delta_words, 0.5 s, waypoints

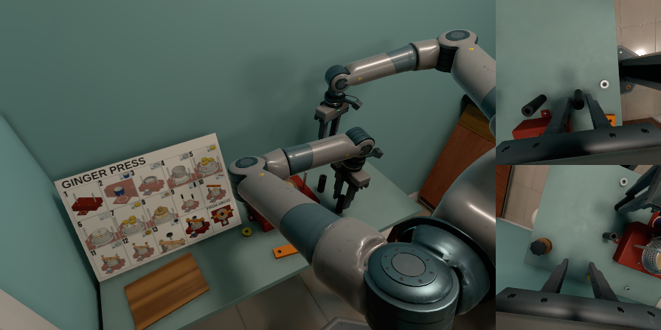R 274 695 867, 0 100 0, -80 0 -60, 50. L 293 781 642, 0 100 0, 42 0 -91, 41. Base. Camera 841, -3 68 73, 100 4 0

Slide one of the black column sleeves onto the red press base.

R tipaway 0 L right 1 tipaway 0 close 17 B500500500
